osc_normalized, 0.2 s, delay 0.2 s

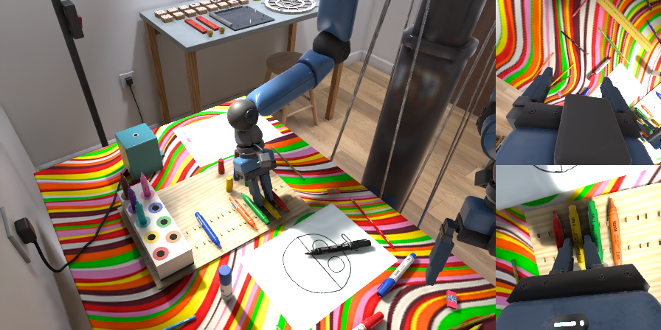R 395 -168 23, 12 40 -91, 96 -29 0, 23. L 507 281 249, 34 9 -94, 26 -97 0, 94. Base. Camera 905 205 711, -57 -47 -67, -64 77 0

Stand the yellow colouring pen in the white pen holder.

[0.000, 0.000, 0.000, 0.000, 0.000, 0.000, 0.99, 0.000, 0.000, 0.000, 0.000, 0.000, 0.000, -1.00, 0.000, 0.000, 0.000]
